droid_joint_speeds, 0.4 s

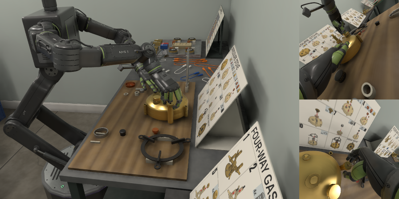R joints 89 60 -99 94 51 -74 85, 555 -396 106, 0 0 -100, 74 -67 0, 38, tips 15 20 124, 24 73 125, 7 73 125, -10 40 65, -21 39 57. L joints 64 13 -91 86 38 -25 30, 474 -169 29, 18 -35 -92, -41 82 -39, 30, tips 55 -104 74, 27 -144 96, 5 -154 101, -18 -145 97, -40 -123 85. Torso joints 378. Base. Camera 492 -1297 601, -2 89 -46, 100 -1 -5

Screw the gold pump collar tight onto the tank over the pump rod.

[0.04, 0.30, -0.06, -0.14, 0.82, 1.06, -2.13, 0.60, 0.000, 0.000, 0.000, 0.000, 0.000, 0.000, 0.000, 0.000, 0.000, 0.000, 0.000, 0.000, 0.000, 0.000, 0.000, 0.00, 0.00, 0.00, 0.00, 0.00, 0.01, 0.00, 0.84, 0.000, 0.000, 0.000, 0.000, 0.000, 0.000, -0.002, -0.003, -0.001, 0.000, 0.000, 0.000, 0.000, 0.000, 0.000, 0.003, 0.000, 0.000, 0.000]
